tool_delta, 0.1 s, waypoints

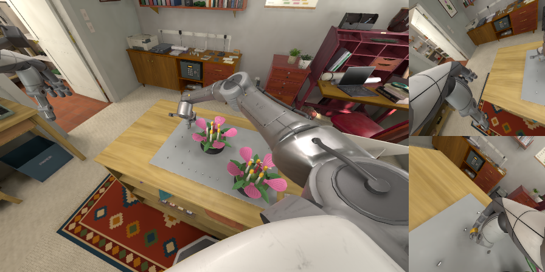R -98 638 694, 0 100 0, 18 0 98, 2, tips 16 36 134, 18 61 135, 7 48 76, -11 44 67. L -396 212 321, 0 100 0, 42 0 -91, 104, tips 9 10 133, 25 -112 135, 6 -113 135, -11 -113 131. Base. Head -25 47. Camera 695, 0 73 68, 100 0 0

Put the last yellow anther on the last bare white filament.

R488490431501501501499t503529487i505472486m500500497r500501496 L500501500500500500500 B500500500 E496500
